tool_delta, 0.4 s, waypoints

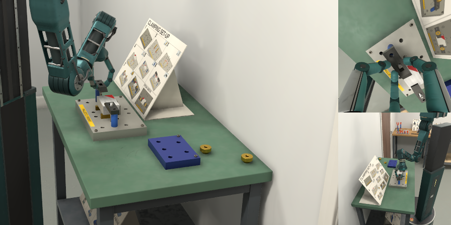R -232 678 1883, 8 100 2, 74 -5 -67, 27, tips 0 -18 149, 27 15 153, -14 8 148. Base. Camera 787, 1 38 92, 100 -3 0

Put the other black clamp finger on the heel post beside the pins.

R499500507500500500485t500502499i482490492m505497497 B500500500
